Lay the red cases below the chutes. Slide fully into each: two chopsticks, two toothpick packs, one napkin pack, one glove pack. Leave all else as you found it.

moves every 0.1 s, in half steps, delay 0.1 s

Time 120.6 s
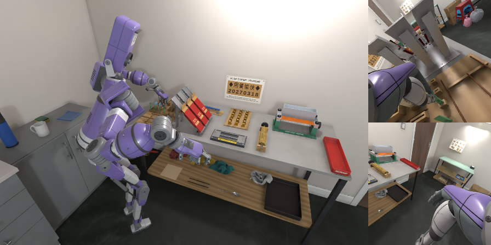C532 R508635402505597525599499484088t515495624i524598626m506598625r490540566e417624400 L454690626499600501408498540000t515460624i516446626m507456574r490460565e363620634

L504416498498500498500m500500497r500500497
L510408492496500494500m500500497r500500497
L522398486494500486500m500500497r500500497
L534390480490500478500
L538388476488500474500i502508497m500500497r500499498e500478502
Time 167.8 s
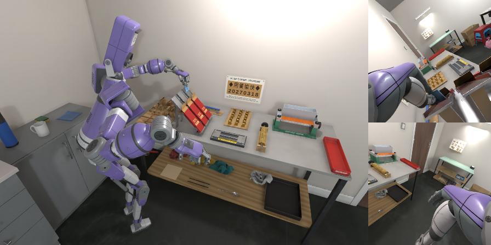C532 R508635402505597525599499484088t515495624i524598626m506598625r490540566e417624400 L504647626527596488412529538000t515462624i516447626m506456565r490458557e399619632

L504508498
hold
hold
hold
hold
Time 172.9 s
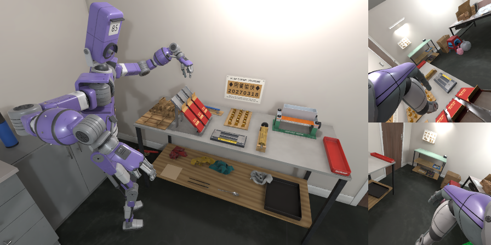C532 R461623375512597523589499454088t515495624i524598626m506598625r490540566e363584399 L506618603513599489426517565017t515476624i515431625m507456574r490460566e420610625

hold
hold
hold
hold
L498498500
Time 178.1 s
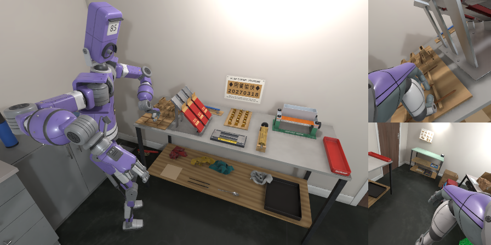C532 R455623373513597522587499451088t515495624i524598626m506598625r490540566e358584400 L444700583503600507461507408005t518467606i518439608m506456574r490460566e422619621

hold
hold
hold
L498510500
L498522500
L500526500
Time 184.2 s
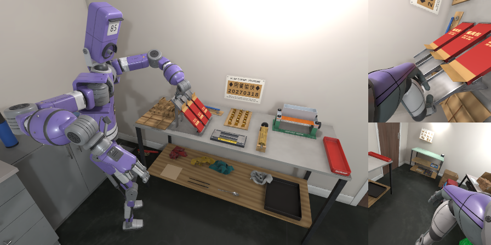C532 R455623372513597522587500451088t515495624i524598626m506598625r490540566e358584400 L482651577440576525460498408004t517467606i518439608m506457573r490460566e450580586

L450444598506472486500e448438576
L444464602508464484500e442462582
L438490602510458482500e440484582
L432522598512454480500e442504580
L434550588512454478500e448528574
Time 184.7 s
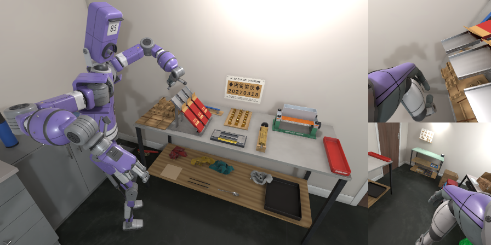C532 R455623372513597522587499451088t515495624i524598626m506598625r490540566e358584400 L467639602446583513490508401005t517467606i518439608m506456574r490459566e435566608

L434568580512454478500e450542570
L436576572512454478500
L436584570512454478500
L436582570512454478500e444554552
L436582568512454478500e434564552
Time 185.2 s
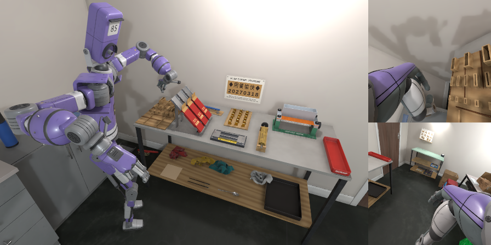C532 R455623373513597522587499451088t515495624i524598626m506598625r490540566e358584400 L450658623461592502535516408005t517467606i518439608m506456574r490459566e421576625

L436582568512454478500e428572548
L436582568512456478500e422572542
L436584568512454476500e422562532
L438582564510456476500e432550522
L442582560510460480500e446544512
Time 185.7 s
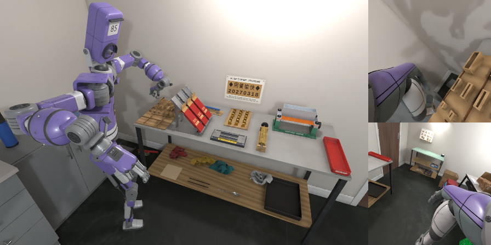C532 R455623373513597522587499452088t515495624i524598626m506598625r490540566e358584400 L433681642482598500574514434005t517467606i518439608m506456574r490459566e402595637

L456584546508470484500
L472582530506480488500
L488572512
L496552504502498498500
L500528500
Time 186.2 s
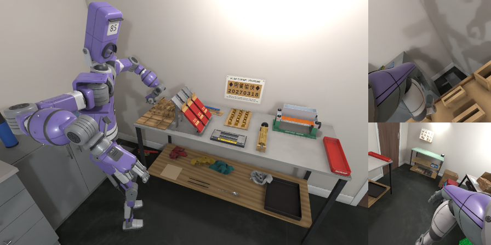C532 R455623373513597522587499451088t515495624i524598626m506598625r490540566e358584400 L423702652494600503589507455005t517467606i518439608m506456574r490459566e397605638

L500508498500500500500
hold
hold
L500510500
L500520500
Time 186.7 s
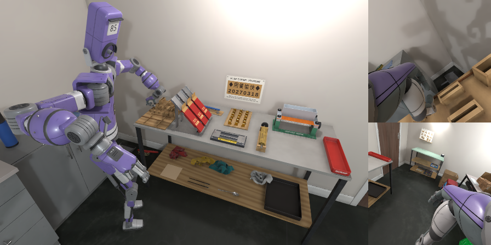C532 R455623373513597522587499451088t515495624i524598626m506598625r490540566e358584400 L423707652494600503589507456005t517467606i518439608m506456574r490459566e398607637

L500524500
L500524500500498500500
L500524500
L498520500t500498500i500503500
L500512500t500495500i500505500
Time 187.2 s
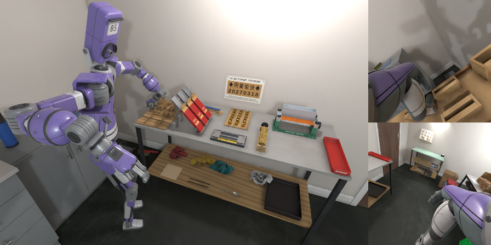C532 R455623373513597522587499451088t515495624i524598626m506598625r490540566e358584400 L423713652494600503590507457005t517467606i518439608m506456574r490459566e401611635

L500506500i500505500
Li501505500
Li500505500
hold
Lt500502501i500501501
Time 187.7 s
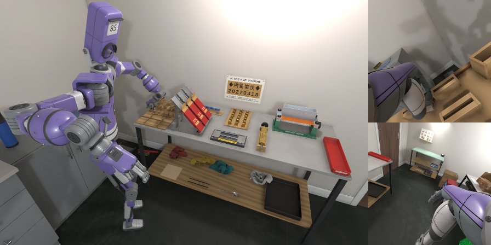C532 R455623372513597522587500451088t515495624i524598626m506598625r490540566e358584400 L423714652494600503590507457000t517462605i519446607m506456574r490459566e402612634

Lt500501500i500501500m500500499
Lt501499499i501502499m500500497r500500498
Lr500500497
L500502500t501497499i501503499m500500497
L500494500i500504499m500500497r500500497
L500482500t500496499m500500497r500500497
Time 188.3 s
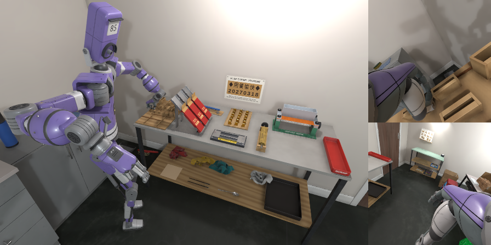C532 R455623372513597522587500451088t515495624i524598626m506598625r490540566e358584400 L423714652494600503590507456000t518462605i520447607m507456571r490459563e401612634

L500464500t500495498i500505498m500500497
L500448500t501494498i501506497m500500497r500500497
L500428500m500500497
L504412500498504500500m500500497r500499497
L518406504498518500500
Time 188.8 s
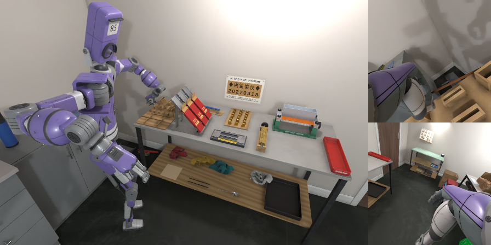C532 R455623373513597522587499451088t515495624i524598626m506598625r490540566e358584400 L423700652494600503590506456000t518462606i519448608m507456566r490459558e395605638

L536404506498534500500m500499498
L552414510498550498500m500499498r499499499
L566418512496562498500e488470504
L570422510496566498500
L568422506496566498500
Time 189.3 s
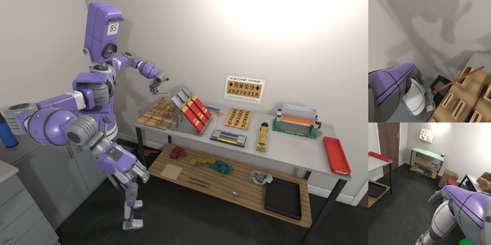C532 R455623373513597522587499451088t515495624i524598626m506598625r490540566e358584400 L436676654497600502563503423000t518462606i519448608m507455563r489458556e387596640

L560416494498568500500
L552410480498568502500
L538404458498566506500
L524402438500564510500
L512404424502560512500
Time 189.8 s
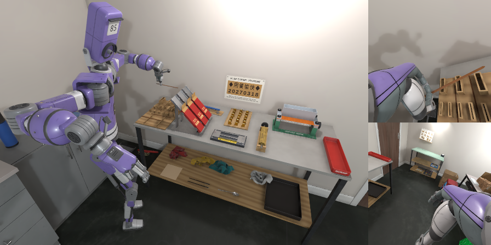C532 R455623373513597522587499451088t515495624i524598626m506598625r490540566e358584400 L450651649495600501505502400000t518462606i519448608m507455563r489458556e381591641

L504406418504556514500
L500408416504554514500
L502412412502552514500e522466496
L510420404504546518500e552450490
L522438396506538522500e584438480
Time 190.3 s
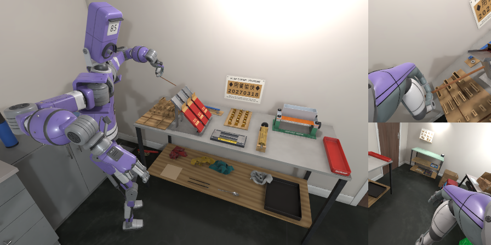C532 R455623373513597522587500451088t515495624i524598626m506598625r490540566e358584400 L451626626486599510454503411000t518462606i519448608m507455563r489458556e382586641

L542480392508516526500e626422456
L560522396512494528500e656414424
L570550408514478528500e660420394
L568564422516470524500e648444376
L560562442514476520500e618488390
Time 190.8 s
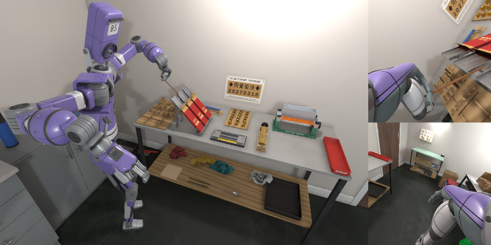C532 R455623373513597522587499451088t515495624i524598626m506598625r490540566e358584400 L464627600462590520453500412000t518462606i519448608m507455563r489458556e417565625

L550558460512486518500e588522416
L540550474508494516500
L530544482506498516500
L516522490
L504506498
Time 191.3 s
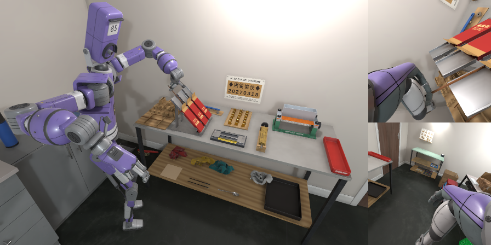C532 R455623373513597522587499451088t515495624i524598626m506598625r490540566e358584400 L475641591445580524462501407000t518462606i519448608m507455563r489458556e440569602

hold
hold
Lt500496498i501504497r500499500
Lt500498499i500502499r500499500
Lt500501500i500499500r500501500
